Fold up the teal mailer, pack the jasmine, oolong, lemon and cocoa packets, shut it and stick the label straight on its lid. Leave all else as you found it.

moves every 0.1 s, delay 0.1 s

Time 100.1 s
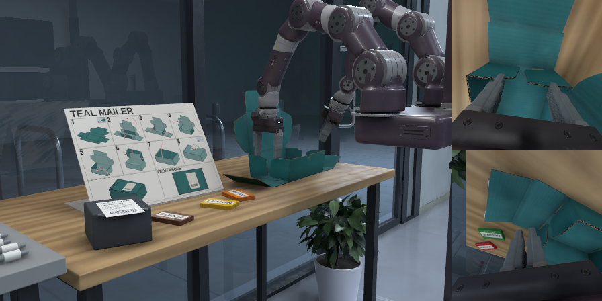C508 R593555677461589524483519403009e630439645 L535562624499600501427498568072e561451587

R513504528492512507500
R513503528491512507500
R513504528491512508500
R513505527491512508500
R512507527491512508500
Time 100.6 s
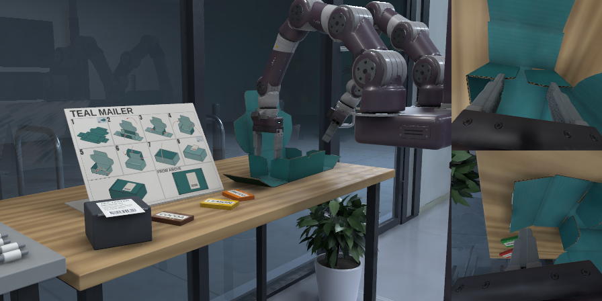C508 R601558695452586518459496409000e638444659 L535562624498600501427498568072e561451587

R511512524491512508500
R508519519490512509500
R505525513489511509500
R501528506488511509500
R499529500487511509500
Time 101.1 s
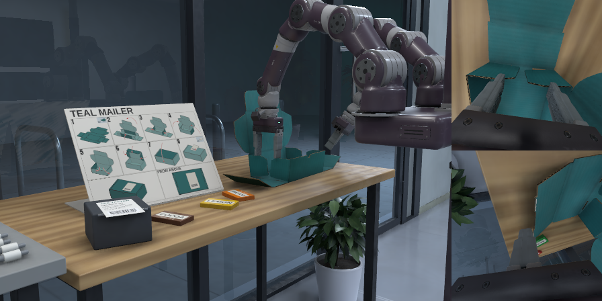C508 R604571702441580511444469423000e645459671 L535562624498600501427498568072e561451587

R498524497487510508500
R497517496487509507500
R498508497492506505500
R499502499
R499499499500500500500
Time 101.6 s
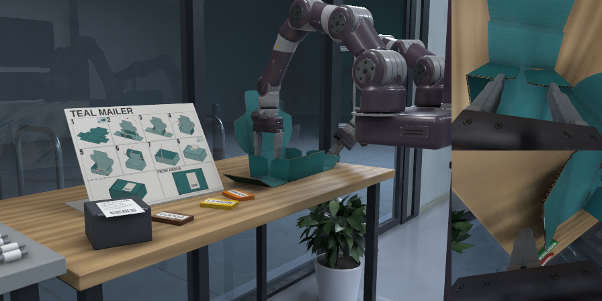C508 R604577702435575506440453436000e647469677 L535562625498600501427498568072e561451587

R499499499
hold
R497497498 L501509498499500499494
R484486489500498500500
R472474481499496501510 L501508498500500499493
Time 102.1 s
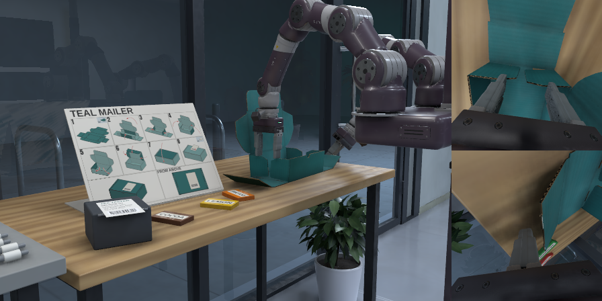C508 R601575700435576505441453435000e644466675 L535563625498600500427498568065e561452588

R472466477495496504509
R477463476490498508540
R482470477488500510534
R483480478488500511540
R481490477488499510530
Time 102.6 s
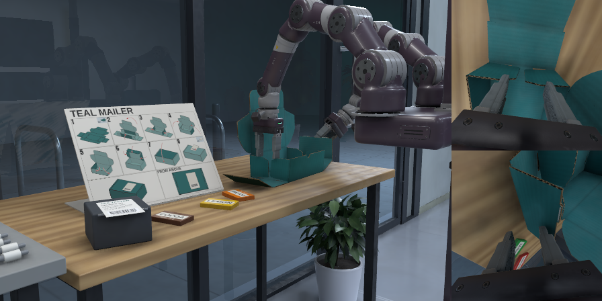C508 R588559688425565492450435442062e640457670 L535563624498600501427498568059e561452588

R480497476490499508503
R478503473494500506500
R477507472498500502491
R480504475505499497500
R483500479510499492488
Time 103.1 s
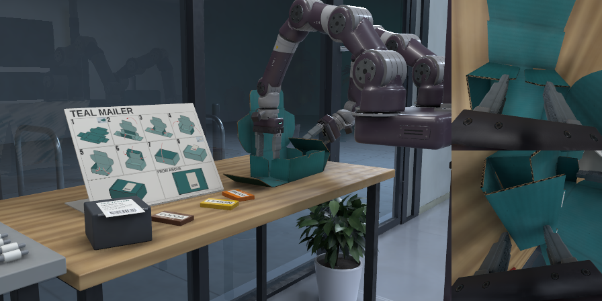C508 R576560674422561489454431445045e631459666 L535563625498600501427498568059e561452588

R485500481513500489500
R486502483514500488500
R490507487514499488500
R494511492514499488500
R497514496514500488500
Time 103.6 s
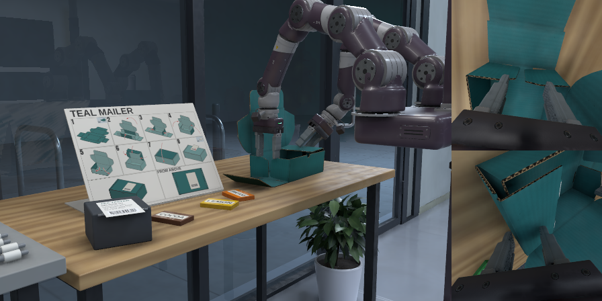C508 R570563667437577506442458431044e619452653 L535563624499600501427498568059e561452588

R499514498515500488496
R500512500515500487500
R501511501515500487497
R501512501514500488500
R501513501514501488507
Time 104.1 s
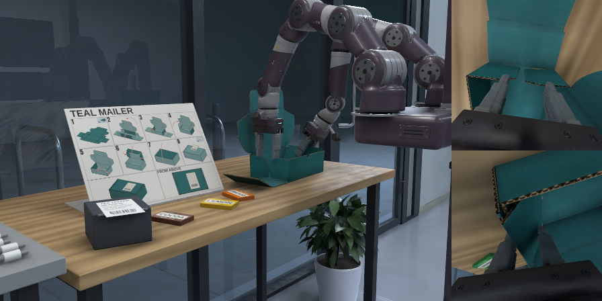C508 R570569667454585526436488424038e610454643 L535563624498600501427498568058e561452588

R502513502515501488500
R503512504515500488495
R504507509514500488500
R505502513513501489495 L501506498
R505501511508501493500 L501503498
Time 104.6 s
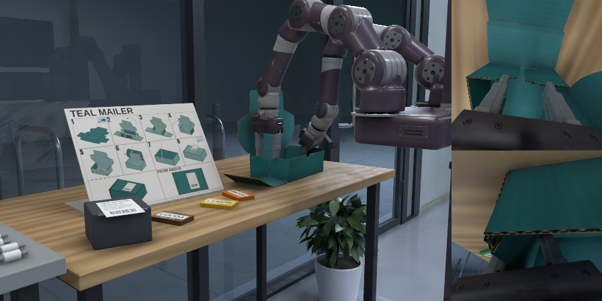C508 R571574670473584547437522425038e602459635 L535563624499600501427498568059e561452588

R505501507 L501499498
hold
hold
L501499500
hold
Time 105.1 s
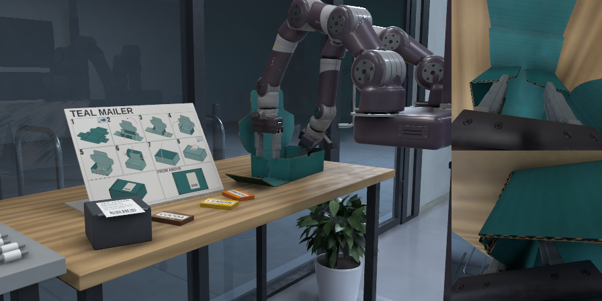C508 R572574671474584548437523426037e602459636 L535563624499600500427499568059e561451587

R501501501502500500490 L501498500
L500492498
R502502501501501500490 L498486496500499500500
R502502501501501500490 L494487492502495501500
R502503501 L490490489505490503500
